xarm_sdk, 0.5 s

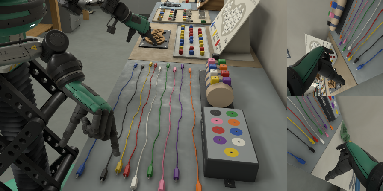R 383 -371 121, -7 -49 -87, 100 -3 -7, 72, tips 15 -12 123, 16 105 124, 6 44 74, -10 40 66, -21 39 60. L 393 323 124, 0 57 -82, -100 2 1, 72, tips 15 12 123, 16 -105 124, 6 -44 74, -10 -40 66, -21 -39 60. Base. Camera 555 -814 508, -12 86 -49, 99 14 1
right.set_servo_cartesian([383.2, -371.1, 121.3, -175.5, 29.6, 90.5])
right.set_gripper_position(636)
right.move_thumb(15.1, -12.3, 123.0)
right.move_index(15.6, 105.5, 123.8)
right.move_middle(6.0, 43.6, 74.4)
right.move_ring(-10.0, 39.7, 66.2)
right.move_little(-21.0, 38.8, 59.9)
left.set_servo_cartesian([392.9, 323.3, 123.5, 179.3, 34.6, -91.7])
left.set_gripper_position(637)
left.move_thumb(15.2, 12.3, 123.0)
left.move_index(15.6, -105.5, 123.8)
left.move_middle(6.1, -43.7, 74.4)
left.move_ring(-10.0, -39.8, 66.2)
left.move_little(-21.0, -38.6, 59.9)
base.move(0.0, 0.0, 0.0)

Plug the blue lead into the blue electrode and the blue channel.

right.set_servo_cartesian([367.2, -326.1, 119.3, -178.9, 35.0, 88.1])
right.set_gripper_position(635)
right.move_thumb(14.9, -12.0, 123.1)
right.move_index(15.8, 105.6, 124.2)
right.move_middle(6.0, 43.6, 74.2)
right.move_ring(-10.0, 39.8, 65.9)
right.move_little(-20.6, 38.8, 60.0)
left.set_servo_cartesian([393.0, 323.5, 123.6, 179.3, 34.6, -91.7])
left.set_gripper_position(636)
left.move_thumb(15.1, 12.0, 123.1)
left.move_index(15.7, -105.7, 124.2)
left.move_middle(6.1, -43.7, 74.3)
left.move_ring(-10.1, -39.8, 66.2)
left.move_little(-20.6, -38.6, 59.6)
base.move(0.1, 0.1, 0.0)
